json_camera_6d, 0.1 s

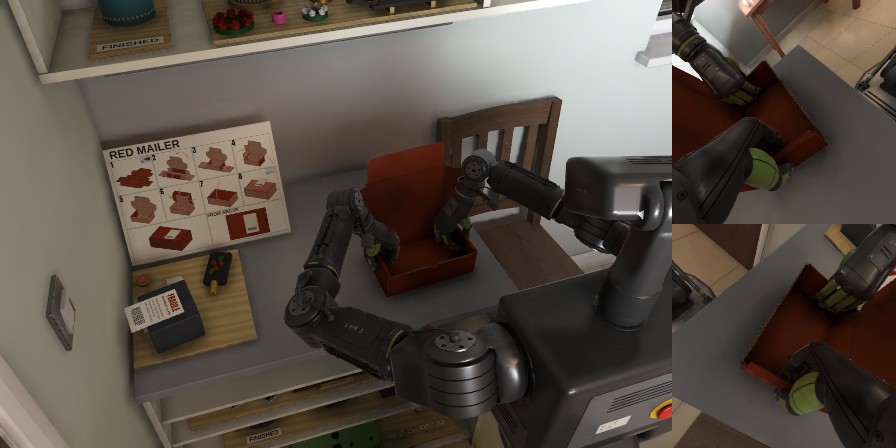R 312 48 1397, 37 64 68, -89 46 5, 6, tips 14 37 124, 22 56 124, 4 58 125, -13 58 119, -28 56 109. L 104 102 1343, -10 77 63, -95 12 -30, 4, tips 16 -38 123, 20 -56 124, 4 -57 124, -12 -58 120, -27 -56 109. Base. Camera 1794, -3 -75 -66
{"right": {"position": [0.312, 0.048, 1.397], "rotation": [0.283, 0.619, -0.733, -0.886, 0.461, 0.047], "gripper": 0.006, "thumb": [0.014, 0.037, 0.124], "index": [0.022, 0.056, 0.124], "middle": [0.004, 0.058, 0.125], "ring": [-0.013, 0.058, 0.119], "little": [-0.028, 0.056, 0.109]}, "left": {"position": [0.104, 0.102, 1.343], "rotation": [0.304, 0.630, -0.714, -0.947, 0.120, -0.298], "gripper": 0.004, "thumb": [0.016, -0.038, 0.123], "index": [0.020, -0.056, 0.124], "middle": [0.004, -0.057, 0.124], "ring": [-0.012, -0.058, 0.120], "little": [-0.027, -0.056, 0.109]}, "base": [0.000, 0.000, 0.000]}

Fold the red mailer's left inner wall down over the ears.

{"right": {"position": [0.310, 0.049, 1.398], "rotation": [0.282, 0.620, -0.732, -0.881, 0.469, 0.057], "gripper": 0.001, "thumb": [0.020, 0.066, 0.109], "index": [0.021, 0.047, 0.119], "middle": [0.004, 0.051, 0.122], "ring": [-0.013, 0.057, 0.119], "little": [-0.027, 0.056, 0.109]}, "left": {"position": [0.097, 0.096, 1.353], "rotation": [0.291, 0.635, -0.715, -0.948, 0.089, -0.307], "gripper": 0.000, "thumb": [0.019, -0.067, 0.109], "index": [0.020, -0.040, 0.117], "middle": [0.004, -0.050, 0.121], "ring": [-0.012, -0.059, 0.120], "little": [-0.027, -0.057, 0.108]}, "base": [0.000, 0.000, 0.000]}
